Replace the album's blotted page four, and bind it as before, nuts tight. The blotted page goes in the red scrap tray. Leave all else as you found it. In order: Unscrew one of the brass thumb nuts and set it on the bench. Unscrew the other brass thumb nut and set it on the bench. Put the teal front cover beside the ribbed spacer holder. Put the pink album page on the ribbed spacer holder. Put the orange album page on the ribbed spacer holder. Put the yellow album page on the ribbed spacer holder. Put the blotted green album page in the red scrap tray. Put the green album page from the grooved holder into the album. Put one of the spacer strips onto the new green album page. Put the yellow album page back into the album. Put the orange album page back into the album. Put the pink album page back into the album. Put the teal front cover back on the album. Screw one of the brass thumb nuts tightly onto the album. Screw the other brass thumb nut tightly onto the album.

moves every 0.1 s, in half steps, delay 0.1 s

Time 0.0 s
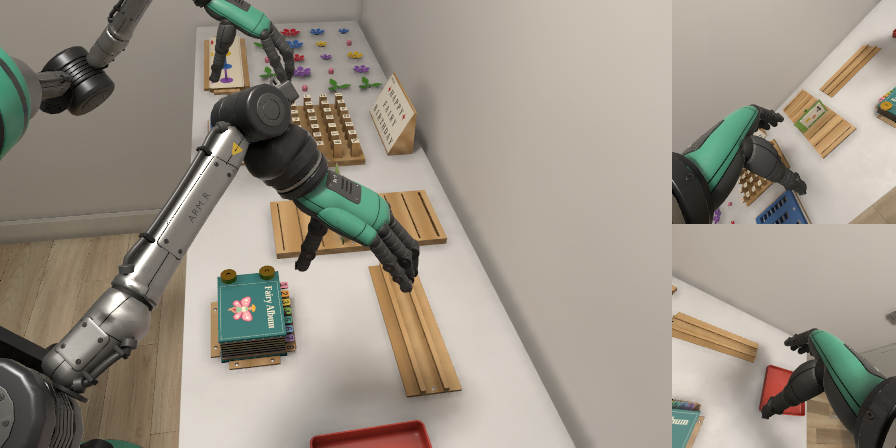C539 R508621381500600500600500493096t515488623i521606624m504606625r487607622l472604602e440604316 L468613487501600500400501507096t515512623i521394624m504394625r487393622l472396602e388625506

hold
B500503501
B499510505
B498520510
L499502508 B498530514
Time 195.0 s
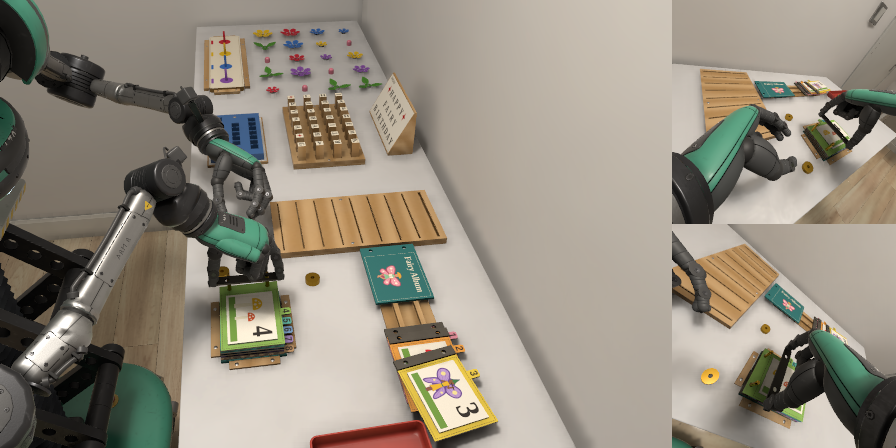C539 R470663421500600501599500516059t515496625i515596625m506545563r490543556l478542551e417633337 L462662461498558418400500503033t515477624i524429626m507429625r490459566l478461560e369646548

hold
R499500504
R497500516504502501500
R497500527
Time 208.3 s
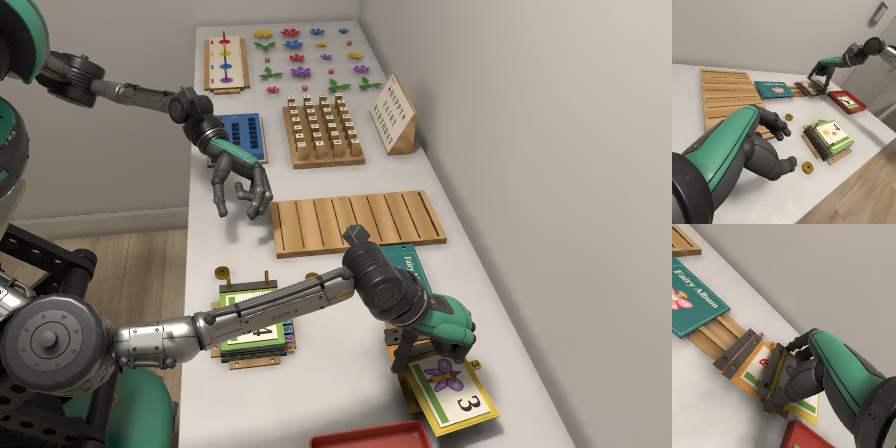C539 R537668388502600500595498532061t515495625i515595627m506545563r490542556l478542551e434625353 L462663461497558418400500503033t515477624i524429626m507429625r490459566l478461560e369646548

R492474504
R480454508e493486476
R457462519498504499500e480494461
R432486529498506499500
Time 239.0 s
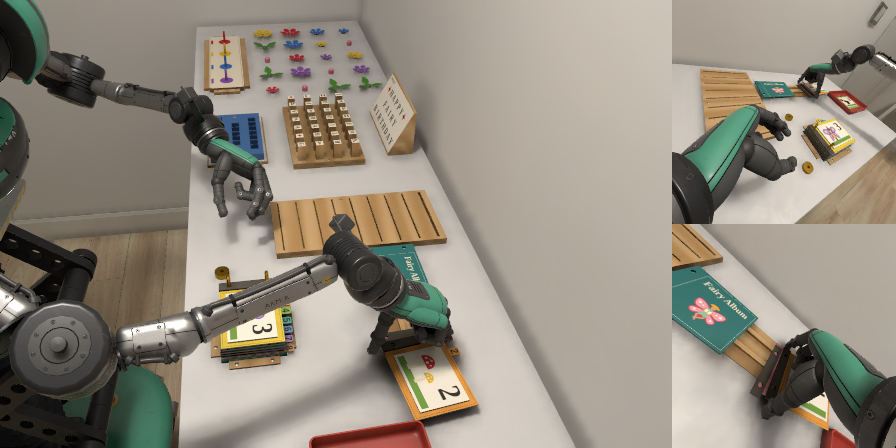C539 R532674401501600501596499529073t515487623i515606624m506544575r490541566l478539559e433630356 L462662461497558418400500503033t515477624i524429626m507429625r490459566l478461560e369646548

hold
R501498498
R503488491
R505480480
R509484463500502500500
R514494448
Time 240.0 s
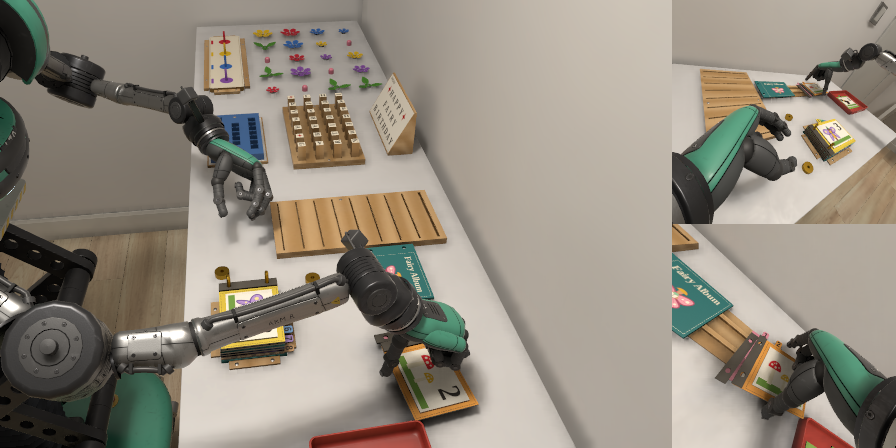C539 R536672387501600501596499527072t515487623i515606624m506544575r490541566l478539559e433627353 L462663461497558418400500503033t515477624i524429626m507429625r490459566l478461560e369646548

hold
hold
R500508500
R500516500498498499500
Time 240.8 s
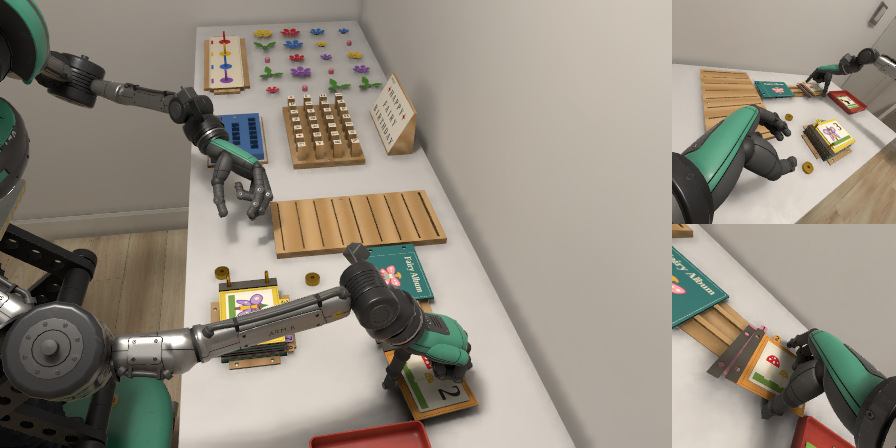C539 R537676386501600500596499528072t515487623i515606624m506544575r490541566l478539559e433628354 L462663461497558418400500503033t515477624i524429626m507429625r490459566l478461560e369646548

hold
Rt500508502i500497501
Rt500509502i500495502
hold
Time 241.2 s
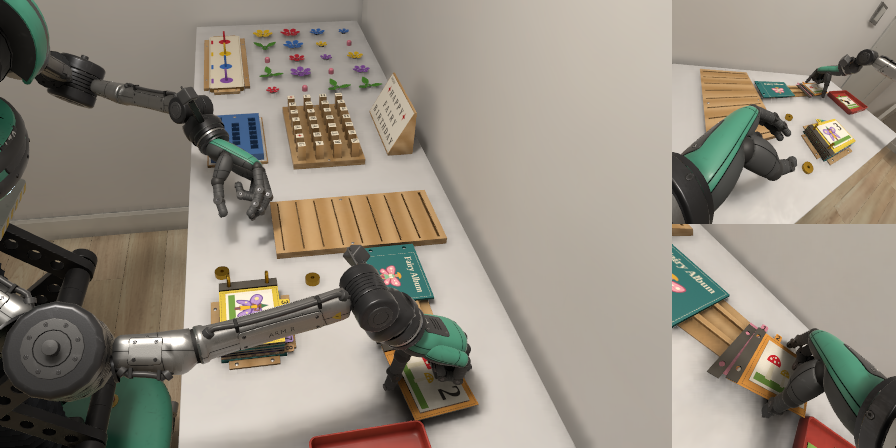C539 R537676386501600500596499528068t515491624i515604624m506544575r490541566l478539559e433628354 L462662461497558418400500503033t515477624i524429626m507429625r490459566l478461560e369646548

Ri500495501
Rt500504501i500496501
Rt500517502i500485503m500500497r500500498l501500498
Rt501530502i501476503r500500497
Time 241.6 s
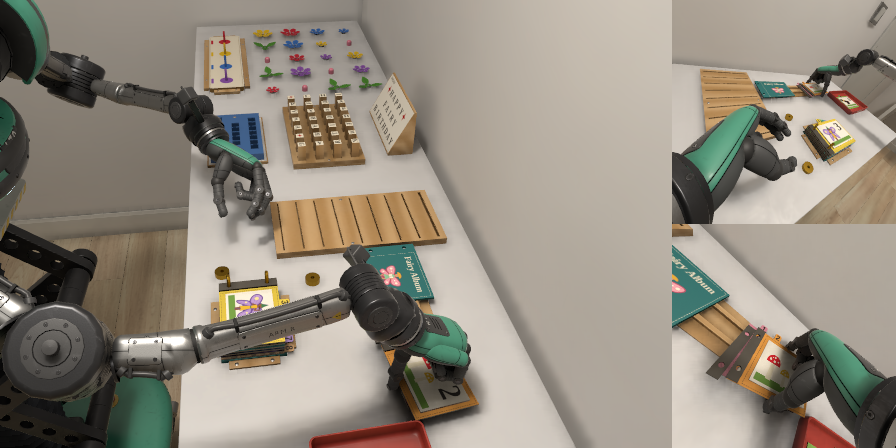C539 R537676386501600500596499528062t515494625i515599626m506544574r490541565l478539559e433628354 L462662461498558418400500503033t515477624i524429626m507429625r490459566l478461560e369646548

Rt501534501i501472503m500500497l501501497
Rm500500497r500500497
Ri501475502m500500497r500500497l501500498
Rt501533501m500500497l500500498
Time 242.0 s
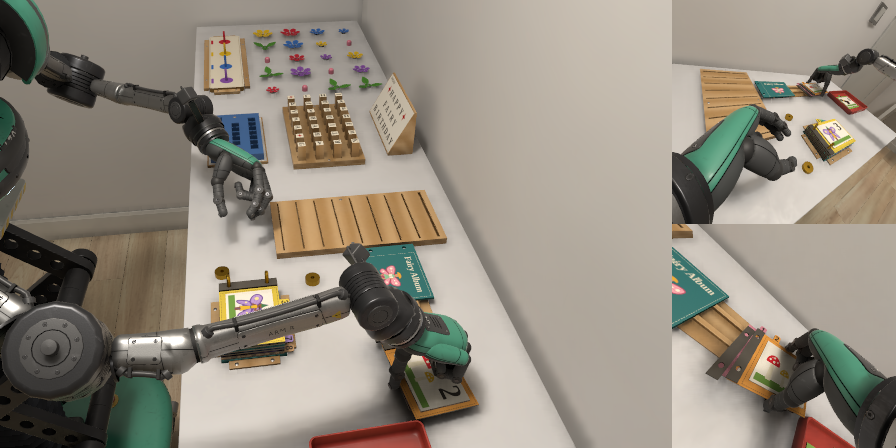C539 R537675386502600500596498528060t515495625i515597626m506544570r490540562l479540556e433628354 L462662461498558418400500503033t515477624i524429626m507429625r490459566l478461560e369646548

Rt501532501m500500497r500500497l500500498
hold
Rm500500497r500501497l500501498
hold
Rt501531501i501477502m500500497r500501498l500501498
R498504499t501529501i500479502m500501498r500501498
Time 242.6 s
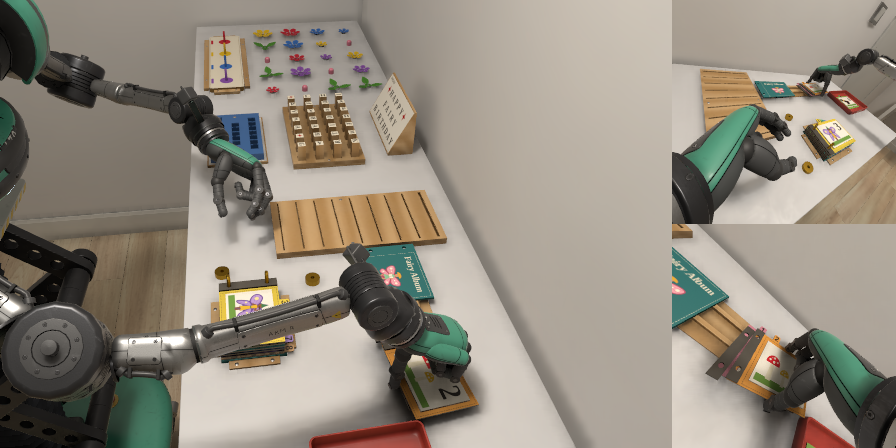C539 R537675386502600500596498528060t515495625i515596626m506544565r490541558l478541552e433628354 L462662461498558418400500503033t515477624i524429626m507429625r490459566l478461560e369646548

Rt501521502i500485502r500501499
Rt500507501i500495501m500500501r500500501
Rt500499500i500501500l500500501
hold
R500504500t500499500i500502499
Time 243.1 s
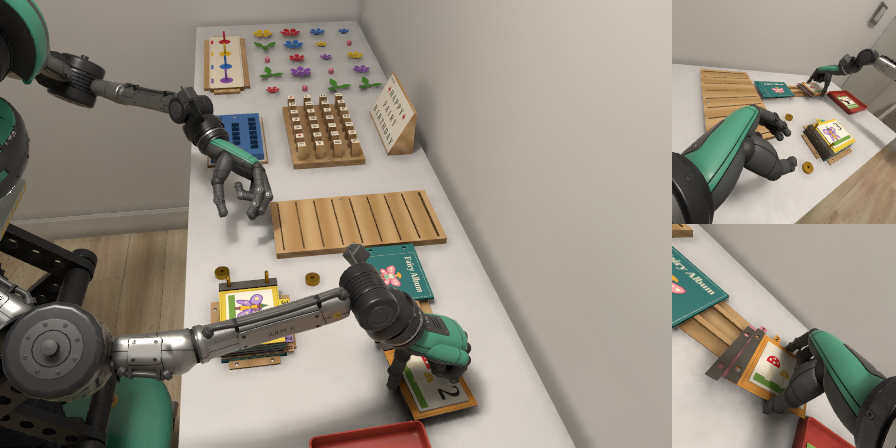C539 R537676386501600500596499528064t515492624i515598626m506544565r490541558l478541552e433628354 L462663461497558418400500503033t515477624i524429626m507429625r490459566l478461560e369646548

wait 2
Ri501502499
hold
Rt500504501i501501500
R498500499t500505502
Rt500507502i500501500m500500509r500499508l501498507
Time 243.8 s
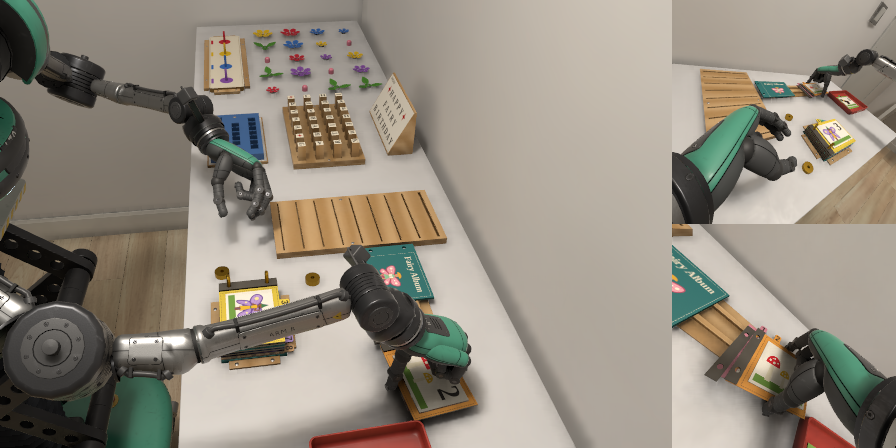C539 R537676386501600500596499528065t515491624i516598626m506544565r490541558l478541552e433628354 L462662461497558418400500503033t515477624i524429626m507429625r490459566l478461560e369646548

Rt500513503i500490502m500500507r500499506l501498505
Rt500523503i500478503m500500503r500500502l501499502
R500500500t501530502i501469502m500500497r500500497l500500498
Rt501530502
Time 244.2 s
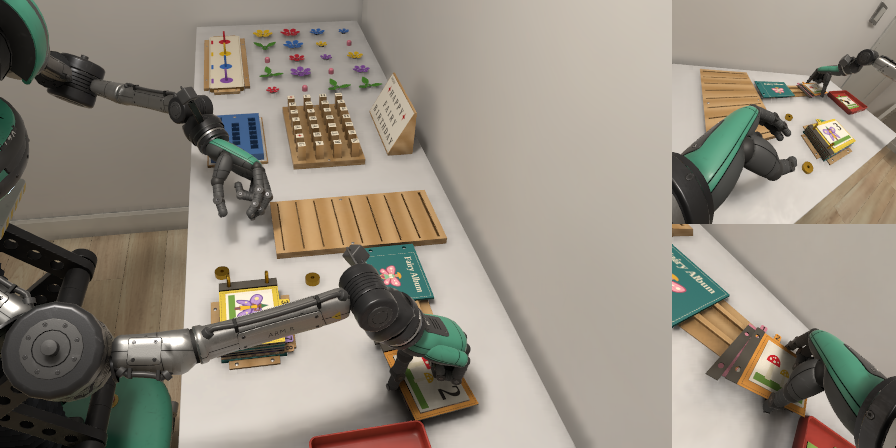C539 R537676386501600500596499528061t515495625i515598626m506544571r490541563l479539557e433628354 L462662461498558418400500503033t515477624i524429626m507429625r490459566l478461560e369646548

Ri501470502m500500497r500500497l501501498
R500500500m500500497r500500497l501501498
Rm500500497l501501498
Rm500500497r500501497l500500498
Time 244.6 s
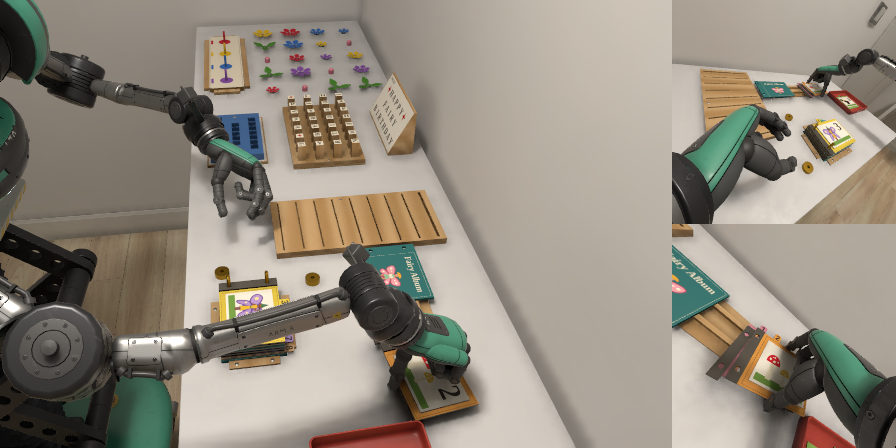C539 R537676386501600500596499528060t515495625i515597626m506544566r491540559l479540553e433628354 L462662461498558418400500503033t515477624i524429626m507429625r490459566l478461560e369646548

hold
Rm500501498l500501498
hold
Rr499501499l500501499
hold
R500500500
R500496500
R500494500
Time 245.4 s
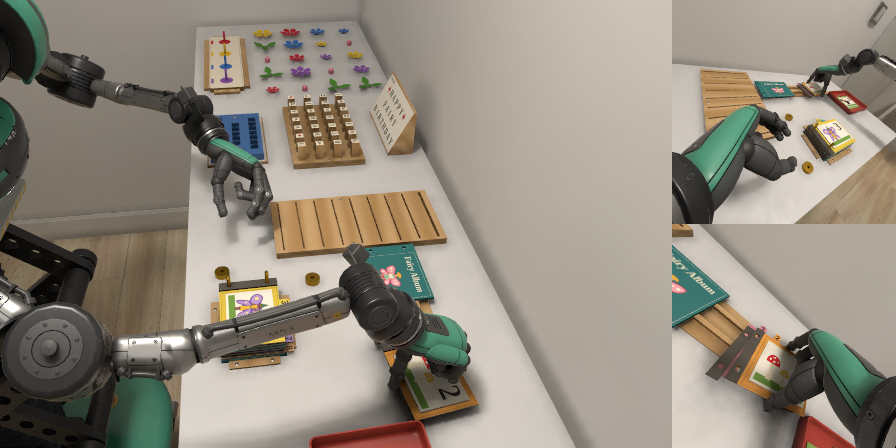C539 R537676386501600500596499528061t515495625i515597626m506545563r490542556l478541551e433628354 L462662461498558418400500503033t515477624i524429626m507429625r490459566l478461560e369646548

R500492500
R500490500
R500490500
hold
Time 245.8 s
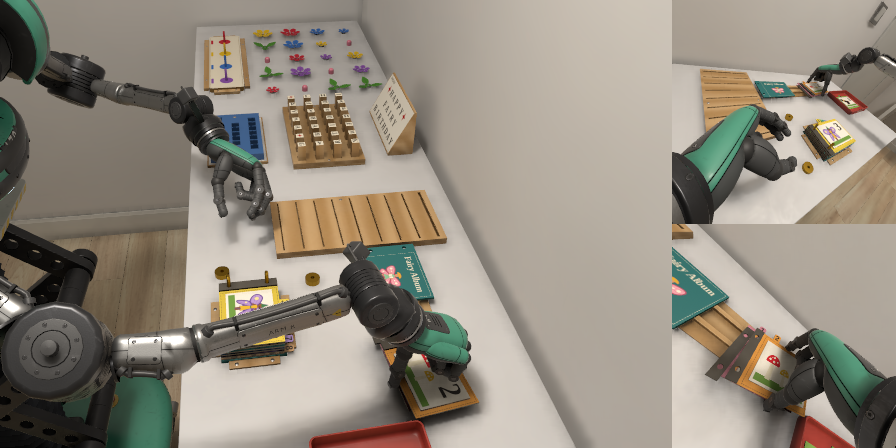C539 R537674386501600500596499528061t515495625i515597626m506545563r490542556l478541551e433627353 L462662461497558418400500503033t515477624i524429626m507429625r490459566l478461560e369646548

R500496500
hold
hold
R499488504
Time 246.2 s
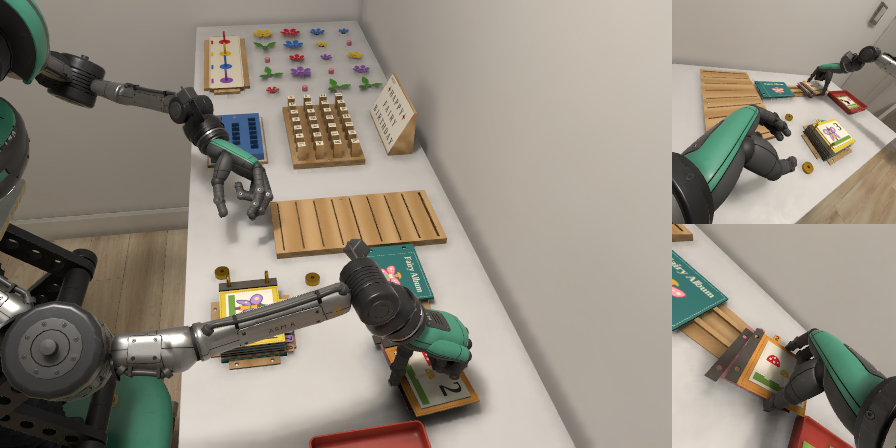C539 R537673386501600500596499528061t515495625i515597626m506545563r490542556l478541551e433627353 L462662461497558418400500503033t515477624i524429626m507429625r490459566l478461560e369646548

R498478506
R497474508
R499476508
R501484504
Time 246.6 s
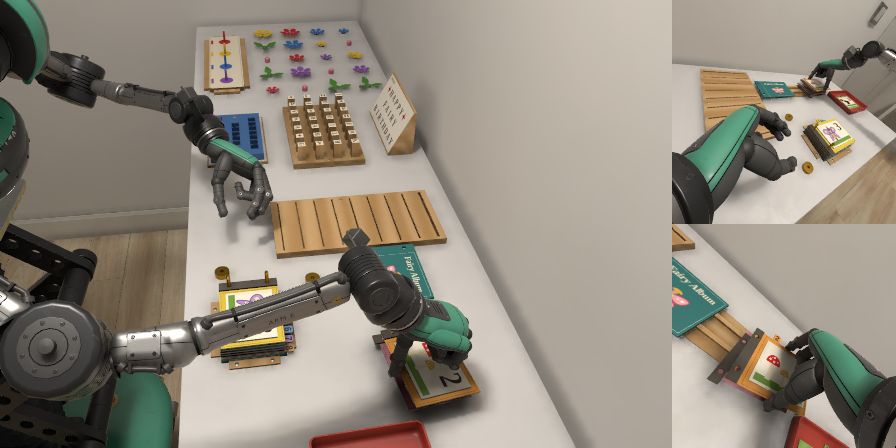C539 R536669387501600500596499528061t515495625i515597626m506545563r490542556l478542551e433626353 L462662461497558418400500503033t515477624i524429626m507429625r490459566l478461560e369646548

R499494502
hold
hold
R493476502
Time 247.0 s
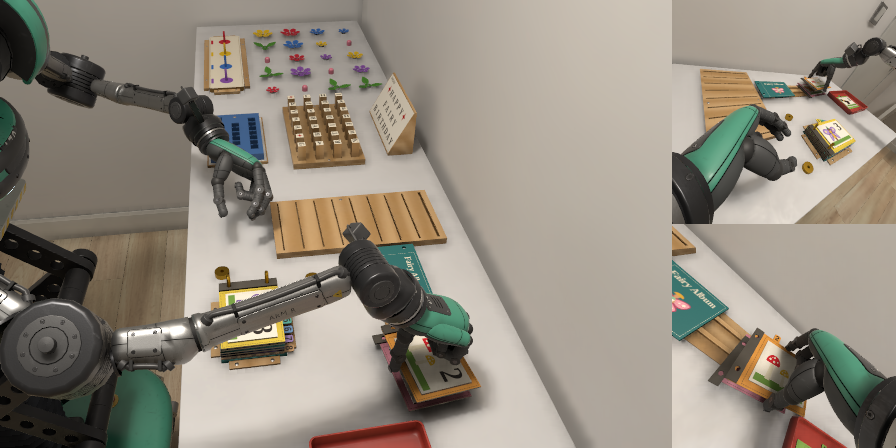C539 R536668387501600500596499528061t515495625i515597626m506545563r490542556l478542551e433626353 L462663461497558418400500503033t515477624i524429626m507429625r490459566l478461560e369646548

R483456505
R460462511500502500500t500528502i502469502r500501500
R436486518500504500500
R425498520500506500500e459512447
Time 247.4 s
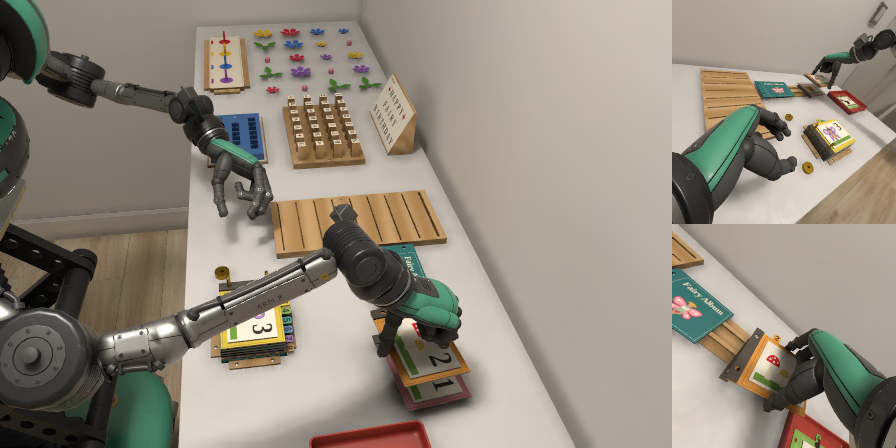C539 R528662390502600500596498527061t514495625i516597626m506545563r490543556l478542551e429627346 L462663461497558418400500503033t515477624i524429626m507429625r490459566l478461560e369646548

R423500519
R422500521502504501500
R424500522502504501500
R424500522502504501500
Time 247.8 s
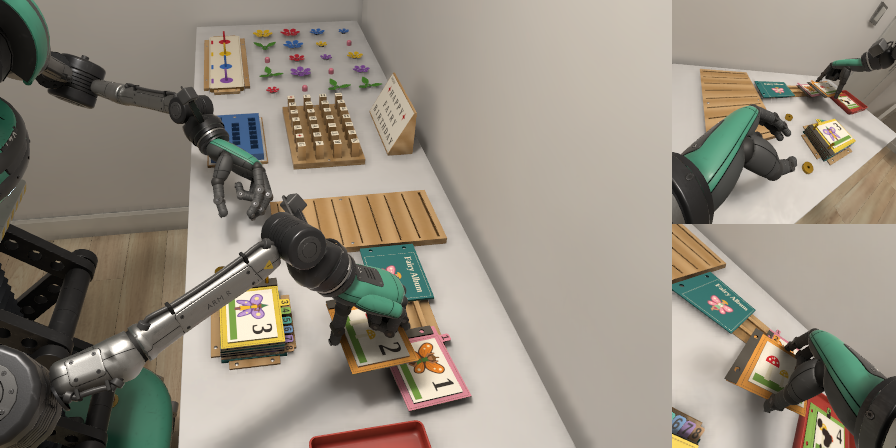C539 R512662394503600500597497523061t514495625i516597627m506545563r490543556l478542551e421628337 L462662461497558418400500503033t515477624i524429626m507429625r490459566l478461560e369646548

R424500522502504501500
R425500520500504500500
R425500520500504500500t502528501i500470501
R424502522502504501500
